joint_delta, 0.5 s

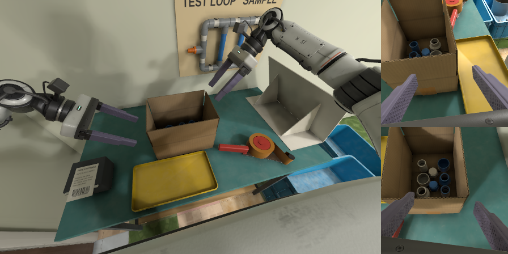R joints 82 46 -67 67 -69 90 -56, 564 -227 1031, 1 58 -81, 98 -17 -11, 108. L joints 78 57 -81 99 -54 61 -60, 460 109 993, -3 -76 -65, -100 2 3, 100. Torso joints 374. Base. Head -14 50. Camera 145 -18 1338, 62 -16 -77, -24 -97 0

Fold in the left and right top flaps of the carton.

R468478518375516524267500 L604473447546397531650500 B500500500
